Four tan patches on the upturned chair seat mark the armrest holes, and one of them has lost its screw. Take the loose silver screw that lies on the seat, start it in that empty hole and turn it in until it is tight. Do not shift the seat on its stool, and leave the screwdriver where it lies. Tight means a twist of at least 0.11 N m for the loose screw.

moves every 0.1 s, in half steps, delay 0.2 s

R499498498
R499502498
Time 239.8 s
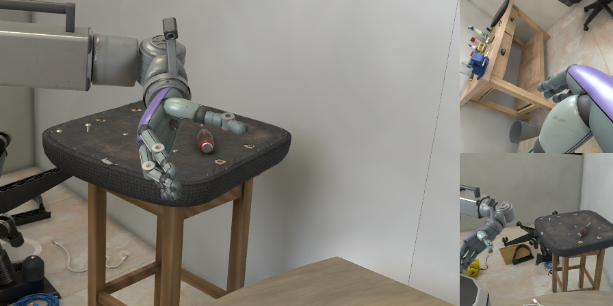C520 R502577457574513434434535433093t515490622i521603619m504605623r487605619l472601598e459564505

R497514499e500516500
R497528499e500530500
R499544498e498546501
R499554498e500554500
R498552497e500552500
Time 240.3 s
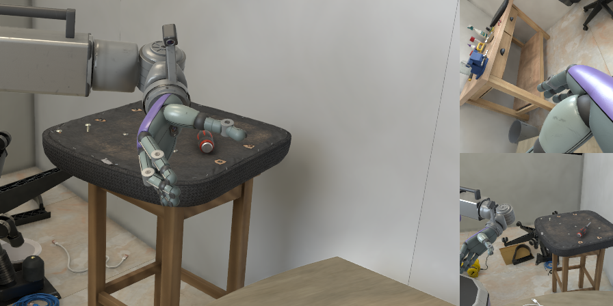C520 R502582457574513434434535433093t515490622i521603619m504605623r487605619l472601598e459569505

R497544499e500546500
R499544498e500546500
R499544498e500546500
R499544498e500546500
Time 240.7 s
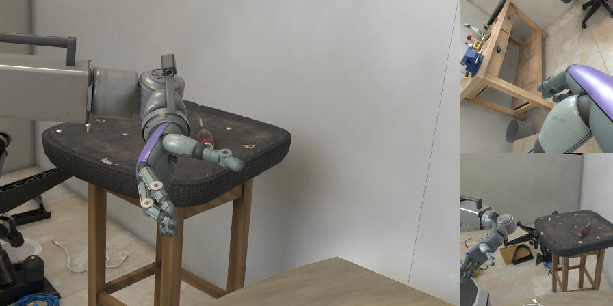C520 R502593457574513434434535433093t515490622i521603619m504605623r487605619l472602598e459579505

R497544499e500546500
R497546499e500548500
R499544498e500546500
R499536498e503538501
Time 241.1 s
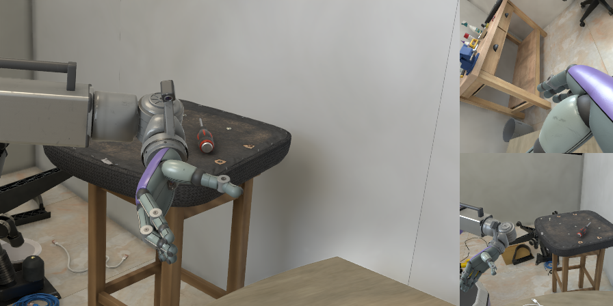C520 R502601457574513434434535433093t515490622i521603619m504605623r487605619l472602598e459588505

R499522498e500526500
hold
hold
hold
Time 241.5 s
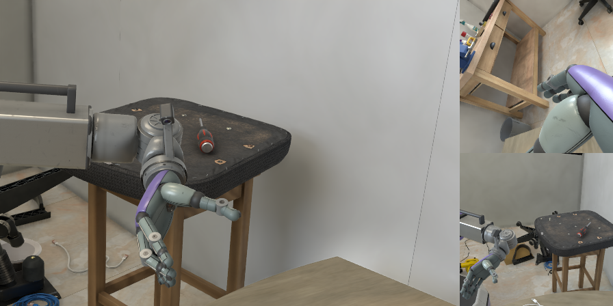C520 R502608457574513434434534433093t515490622i521603619m504605623r487605619l472602598e459594505

hold
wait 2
Ri499500500m500496501r500499500
Ri497500500m500479500r500485503l500495503
Ri496500500m501449487r500456498l502473507
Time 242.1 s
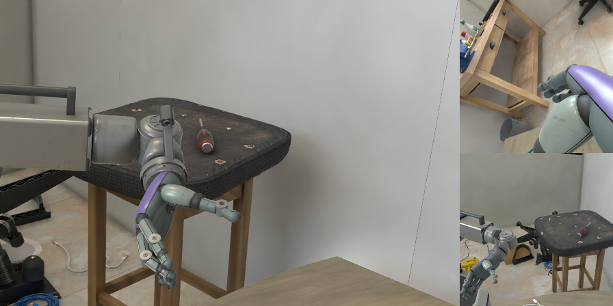C520 R502608457574513434434535433093t515490622i521603619m504604623r487605619l472602598e459594505

Ri496500500m502442471r503435474l506447497
Ri497500500m502458470r504445459l509441476
Rm501481479r503471466l507460470
Rr502491480l504484477
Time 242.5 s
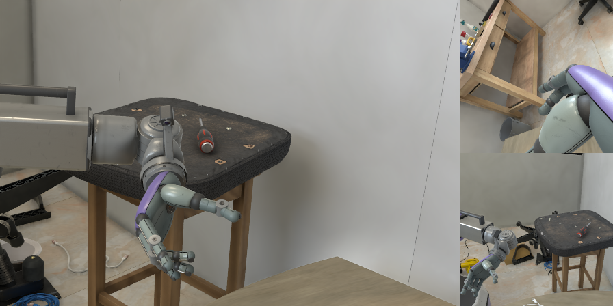C520 R502608457574513434434535433071t515490622i517603619m505549606r488549609l475562603e459594505

Rm500496492r500498493l502496491
R497498499t500501500i500499500r500499495l502498493
R499496510497494499500t500505500i500496501l502498495
R501494523496486501500t500508500i500493502
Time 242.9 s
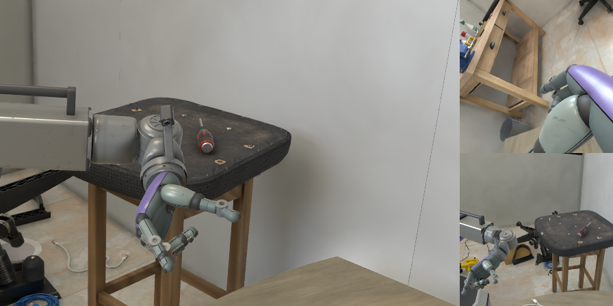C520 R502608457574513434434535433065t515490622i516603619m506537589r491532581l480534575e459594505

R503490541491476501500t500510500i499491503
R505486554488468503500t500510499i499490502
R504486564485462503500t500511494i500489495
R504486567485460503500t500511488i500489489
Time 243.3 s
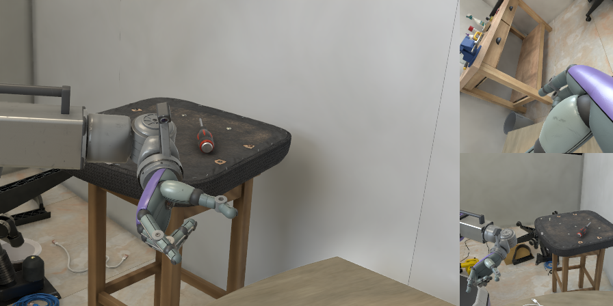C520 R503606464582510444444530423049t515501622i515593621m506536586r491532579l481532571e453594509

R502486568485462503500t500509487i501490484
R502486571485462503500t501509490i501490488
R500486572482462502500t501510493i501490494
R498486573482462502500t502510495i502490498
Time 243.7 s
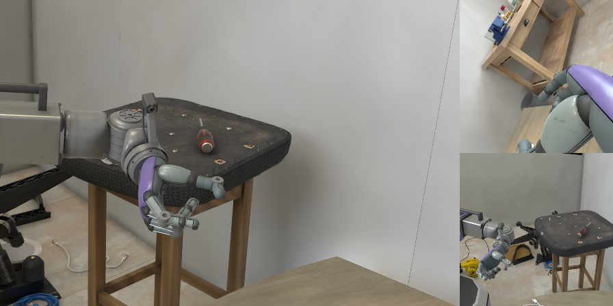C520 R505603479594508466465520409029t516514609i516579607m506536586r491532579l481532571e443595515

R497486574482464502500t501510497i501494499
R495486575482464502500t501504499i501495500
R494486578482464502500t500504500i500497500
R493486579482464502500t500500499i500498499r500499499
